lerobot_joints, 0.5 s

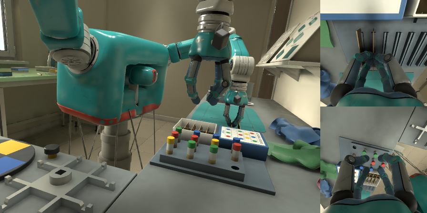R joints 115 74 -93 113 115 -84 -98, 415 -248 186, 0 0 -100, -92 39 0, 31, tips 0 -22 123, 22 0 123, 0 22 123, -22 0 123. L joints 110 44 -104 102 -72 65 -56, 449 118 48, 0 1 -100, -61 -79 -1, 4, tips 0 8 124, 10 0 124, 0 -10 124, -8 0 124. Torso joints 338. Base. Camera 508 -655 250, -42 88 -22, 89 44 8
{"right_j1.pos": 115.1, "right_j2.pos": 73.6, "right_j3.pos": -92.9, "right_j4.pos": 113.3, "right_j5.pos": 115.4, "right_j6.pos": -83.9, "right_j7.pos": -97.5, "right_grip.pos": 24, "right_thumb_x.pos": 0.0, "right_thumb_y.pos": -22.2, "right_thumb_z.pos": 123.0, "right_index_x.pos": 22.4, "right_index_y.pos": 0.0, "right_index_z.pos": 123.2, "right_middle_x.pos": 0.0, "right_middle_y.pos": 21.9, "right_middle_z.pos": 123.3, "right_ring_x.pos": -22.4, "right_ring_y.pos": 0.0, "right_ring_z.pos": 123.2, "left_j1.pos": 109.6, "left_j2.pos": 43.8, "left_j3.pos": -104.0, "left_j4.pos": 101.6, "left_j5.pos": -72.3, "left_j6.pos": 65.0, "left_j7.pos": -55.6, "left_grip.pos": 4, "left_thumb_x.pos": 0.0, "left_thumb_y.pos": 8.2, "left_thumb_z.pos": 124.1, "left_index_x.pos": 9.5, "left_index_y.pos": 0.0, "left_index_z.pos": 124.0, "left_middle_x.pos": 0.0, "left_middle_y.pos": -9.7, "left_middle_z.pos": 123.9, "left_ring_x.pos": -8.3, "left_ring_y.pos": 0.0, "left_ring_z.pos": 124.0, "t1.pos": 338.2, "forward.pos": 0.0, "left.pos": 0.0, "turn_left.pos": 0.0}

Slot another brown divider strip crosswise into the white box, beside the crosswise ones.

{"right_j1.pos": 115.0, "right_j2.pos": 73.6, "right_j3.pos": -92.9, "right_j4.pos": 113.3, "right_j5.pos": 115.3, "right_j6.pos": -83.8, "right_j7.pos": -97.5, "right_grip.pos": 25, "right_thumb_x.pos": 0.0, "right_thumb_y.pos": -22.5, "right_thumb_z.pos": 122.8, "right_index_x.pos": 21.8, "right_index_y.pos": 0.0, "right_index_z.pos": 122.6, "right_middle_x.pos": 0.0, "right_middle_y.pos": 21.7, "right_middle_z.pos": 122.6, "right_ring_x.pos": -21.7, "right_ring_y.pos": 0.0, "right_ring_z.pos": 122.6, "left_j1.pos": 115.1, "left_j2.pos": 45.3, "left_j3.pos": -100.8, "left_j4.pos": 102.0, "left_j5.pos": -66.5, "left_j6.pos": 70.1, "left_j7.pos": -52.4, "left_grip.pos": 0, "left_thumb_x.pos": 0.0, "left_thumb_y.pos": -7.1, "left_thumb_z.pos": 114.6, "left_index_x.pos": -12.1, "left_index_y.pos": 0.0, "left_index_z.pos": 109.9, "left_middle_x.pos": 0.0, "left_middle_y.pos": 8.8, "left_middle_z.pos": 110.9, "left_ring_x.pos": 13.2, "left_ring_y.pos": 0.0, "left_ring_z.pos": 109.7, "t1.pos": 338.6, "forward.pos": 0.2, "left.pos": 0.0, "turn_left.pos": 0.0}
